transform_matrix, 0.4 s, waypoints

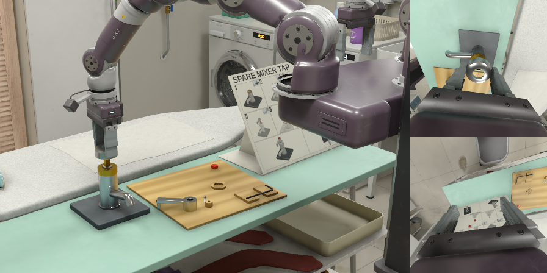R 309 -229 1220, 0 0 -100, 0 100 0, 94. L 508 413 1033, 1 -1 -100, 100 -6 1, 55. Base. Camera -834 1079 1621, 76 -55 -35, -58 -81 0
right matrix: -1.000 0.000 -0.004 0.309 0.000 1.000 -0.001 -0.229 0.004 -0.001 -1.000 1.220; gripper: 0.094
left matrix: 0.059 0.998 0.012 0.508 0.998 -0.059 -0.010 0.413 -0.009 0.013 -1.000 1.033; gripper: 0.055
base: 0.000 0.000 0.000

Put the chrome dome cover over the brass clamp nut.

right matrix: -1.000 0.000 -0.004 0.309 0.000 1.000 0.000 -0.229 0.004 0.000 -1.000 1.220
left matrix: 0.059 0.998 0.012 0.508 0.998 -0.059 -0.010 0.413 -0.009 0.013 -1.000 1.003; gripper: 0.045
